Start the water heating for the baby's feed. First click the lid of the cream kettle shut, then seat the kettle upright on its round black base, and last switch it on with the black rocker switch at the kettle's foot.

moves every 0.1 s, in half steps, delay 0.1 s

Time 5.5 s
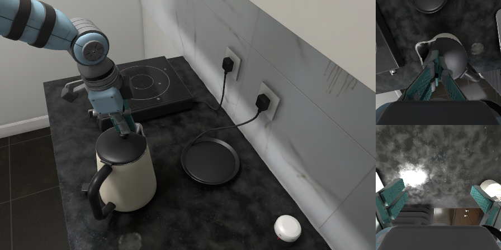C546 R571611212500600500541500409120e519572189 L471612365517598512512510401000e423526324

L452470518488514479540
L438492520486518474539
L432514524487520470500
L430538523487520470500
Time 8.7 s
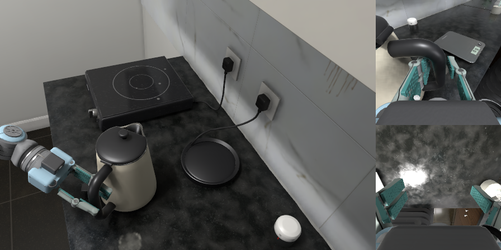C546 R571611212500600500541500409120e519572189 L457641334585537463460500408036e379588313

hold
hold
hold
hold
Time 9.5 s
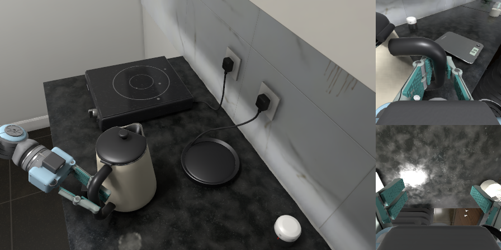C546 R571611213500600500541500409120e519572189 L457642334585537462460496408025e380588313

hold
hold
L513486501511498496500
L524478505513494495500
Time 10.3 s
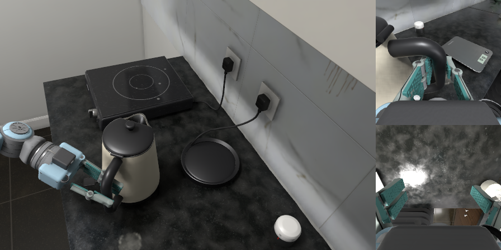C546 R571611213500600500541500409120e519572189 L465637336587537469466500406026e379585315

L573466514513484495500
L583466516513482495500
L590468519513480495500
L594468521514478493500
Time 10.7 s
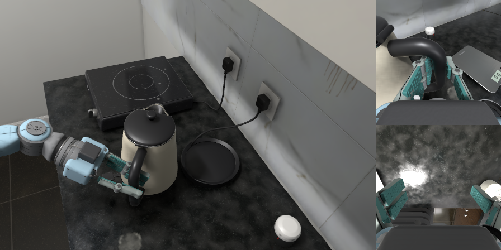C546 R571611213500600500541500409120e519572189 L482631339590539481479500402026e383587315

L596472522514476493500
L596476522514474493500
L594482521513474495500
L591488522513476495500
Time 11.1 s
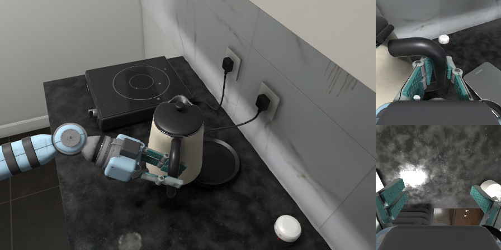C546 R571611213500600500541500409120e519572189 L503628344592539497496501400026e398600312

L586490524512478497500
L578490522514478498500
L570490521513480500500
L562490517513482500500
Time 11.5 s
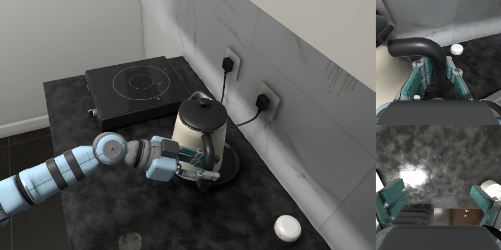C546 R572611213500600500541500409120e519572189 L520629349592538509510501400026e419607306

L553488513512484499500
L543488511513488500500
L535488509513490501500
L527486508513492501500
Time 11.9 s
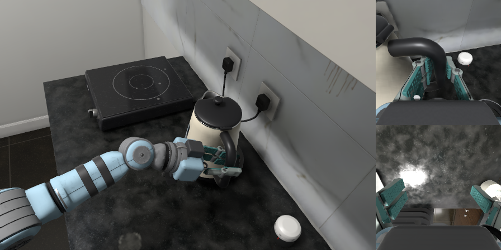C546 R572611213500600500541500409120e519572189 L534630353590538520521501402026e434606303

L520486505513494501500
L512486503513496501500
hold
L499488497
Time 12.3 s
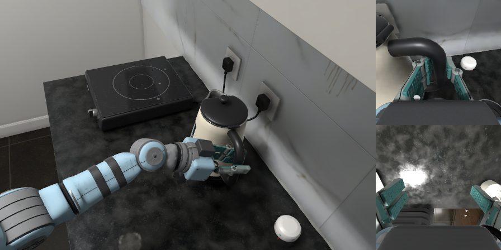C546 R572611213500600500541500409120e519572189 L538630355589538524525502403026e440604302

L497490497514500502500
L496490498516500503500
L496490498516500503500
L497490497514500502500
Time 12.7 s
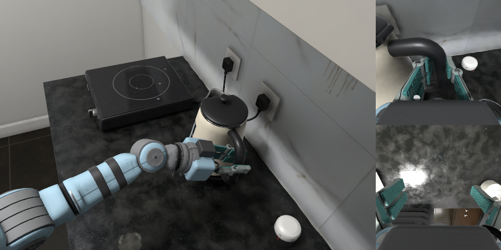C546 R572611213500600500541500409120e519572189 L538630355589538525525504403026e440604302

L497490497
L496488498512500503500
R496502494 L496488498514500504500
R496512494e500514500 Le497514503
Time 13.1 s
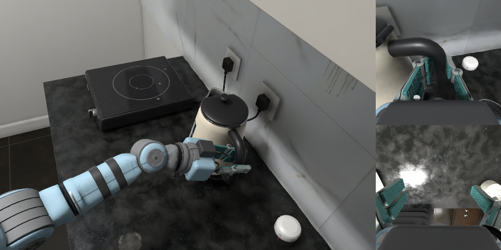C546 R572611213500600500541500409120e519572189 L538629355589538525525505403026e440604301

R496520494e500526500 Le496526505
R496528494e500532500 Le495534506
R497530497e502534501 Le495534506
R497532497e502536501 Le497534507
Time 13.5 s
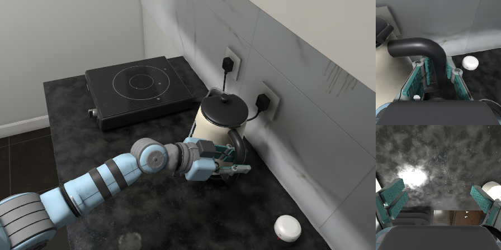C546 R572617213500600500541500409120e519577189 L538630355589538526525506403026e439608302

R498530495e500534500 Le497532507
R496526494e500530500 Le497528507
R496520494e500524500 L495490496e498522505
R496512494e500516500 Le498516504
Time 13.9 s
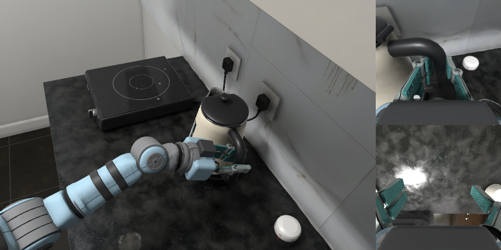C546 R572624213500600500541500409120e519584189 L538629355589538526525506403026e439614304

hold
R497498497 L497490497513500501500
hold
hold
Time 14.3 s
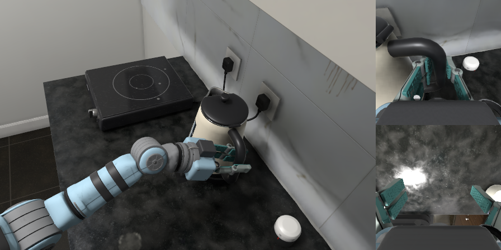C546 R572625213500600500541500409120e519586189 L538629355589537526525506403026e439616304

hold
L500494509508500502500
L505498522507500499500
L510502531503500497500
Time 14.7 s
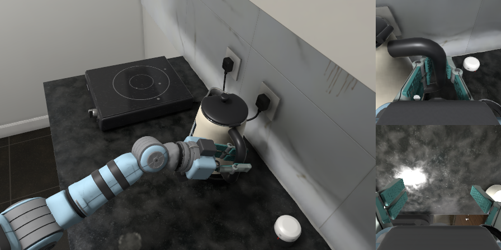C546 R571625213500600500541500409120e519586189 L539630357590537525525504403026e440615304

L511510534503500497500
L506516525
L498522508510498502500
L496522498
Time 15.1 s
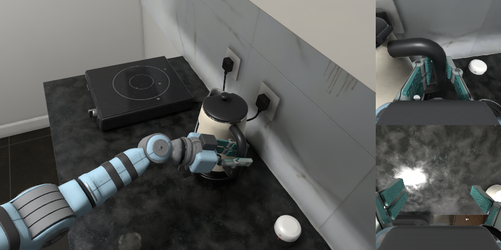C546 R572625213500600500541500409120e519586189 L541634363591534523525500403026e446609307

L495518496
L497506497
L496506498497500501520
hold
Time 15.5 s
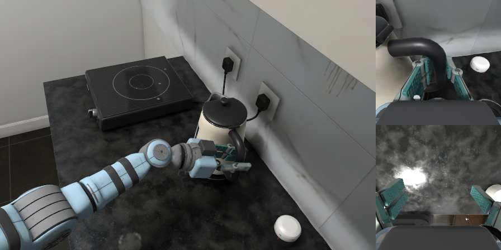C546 R571625212500600500541500409120e519586189 L541638362591534524525500403026e447608306

L499504502
R500500500
L496500498
L475490493501498503500
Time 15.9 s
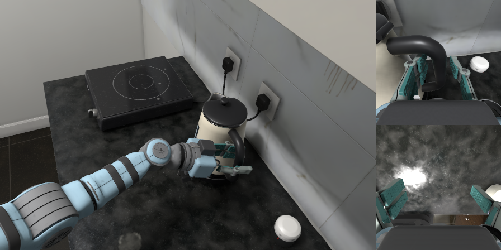C546 R571625213500600500541500409120e519586189 L541638363591534523525499403047e448607307

L451480487500496504500
L443474481498494504500
L451478482497496503500
L472488489
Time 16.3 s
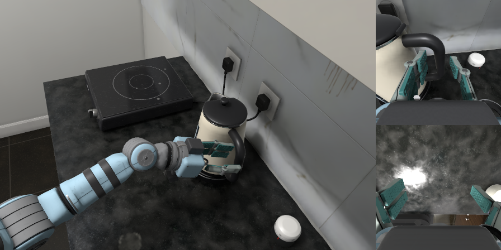C546 R571625212500600500541500409120e519586189 L533635360589537527529499404047e436616306

hold
L501500498
L501500498500500500500
hold
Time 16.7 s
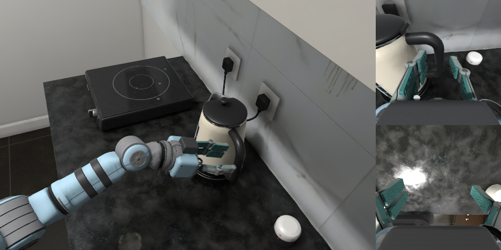C546 R571625212500600500541500409120e519586189 L530633359589538527529499404047e432617307

hold
hold
hold
L500502500
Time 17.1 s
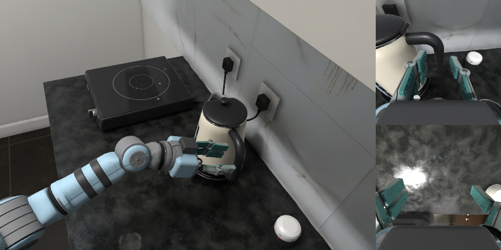C546 R571625212500600500541500409120e519586189 L529633359589538527529499404047e431617306

L498504499
L498502499
hold
hold
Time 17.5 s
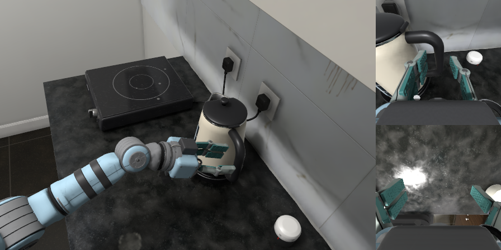C546 R571625212500600500541500409120e519586189 L529633359589538527529499404047e431618306

hold
L480520506498504508460
L457542513495508515460
L439558518491508520460
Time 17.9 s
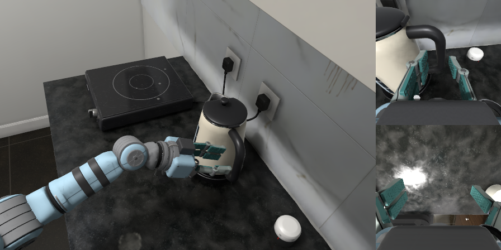C546 R571625212500600500541500409120e519586189 L526637360587542525528499404036e430617307

L432568524490508522473
L440570534495502520500
L458566540499494517500
L476560529501494512500
